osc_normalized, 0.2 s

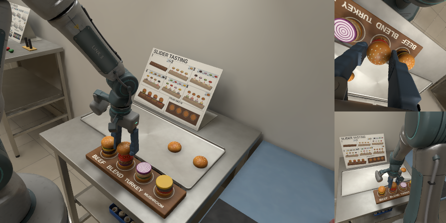R 315 -243 101, 3 10 -99, 35 93 10, 54. Base. Camera -321 -434 648, 85 4 -52, 8 -99 6

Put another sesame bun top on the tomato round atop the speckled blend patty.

[0.000, -0.001, -0.026, 0.000, 0.000, 0.000, -0.06, 0.000, 0.000, 0.000]
